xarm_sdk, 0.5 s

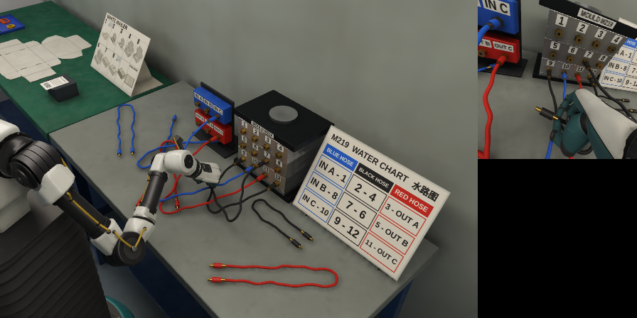R 482 -394 916, 21 24 -95, 74 -68 -1, 0, tips 18 37 105, 19 57 108, 6 45 62, -10 43 56, -22 42 51. Base. Camera -530 -1052 2010, 68 36 -64, 47 -88 1
arm.set_servo_cartesian([482.5, -394.4, 916.3, -179.5, -19.0, 47.2])
arm.set_gripper_position(0)
arm.move_thumb(17.7, 37.2, 105.4)
arm.move_index(18.7, 57.1, 108.2)
arm.move_middle(6.3, 45.0, 62.2)
arm.move_ring(-10.5, 43.0, 56.1)
arm.move_little(-21.9, 41.9, 50.9)
base.move(0.0, 0.0, 0.0)

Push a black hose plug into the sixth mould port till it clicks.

arm.set_servo_cartesian([506.1, -417.1, 927.7, -179.7, -22.5, 27.0])
arm.set_gripper_position(1)
arm.move_thumb(19.0, 47.7, 100.0)
arm.move_index(20.5, 46.0, 101.7)
arm.move_middle(6.3, 45.0, 62.1)
arm.move_ring(-10.8, 43.4, 56.0)
arm.move_little(-21.2, 41.1, 51.5)
